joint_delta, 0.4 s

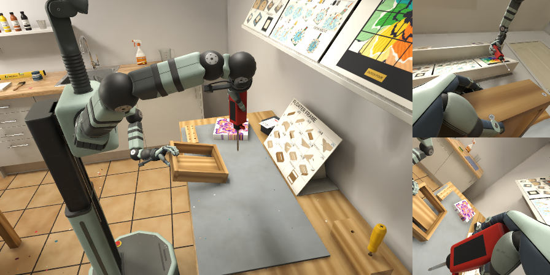R joints 154 43 19 63 17 -82 -93, 514 -350 474, 7 14 -99, 34 93 15, 26, tips -15 18 97, 20 51 103, 6 62 105, -11 60 102. L joints 33 32 63 99 -72 -19 -123, 337 -35 107, 46 -86 -24, -36 6 -93, 50, tips 13 -6 105, 17 -70 105, 3 -67 106, -10 -67 103. Torso joints 833. Base. Camera 224 -1018 816, 24 82 -53, 95 -32 -7

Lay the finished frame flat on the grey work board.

R500500500499500499500485t528548479i497480489m498483493r501491498 L319374706161470204595485t502459489i500525495m502510498r500501500 B500500500
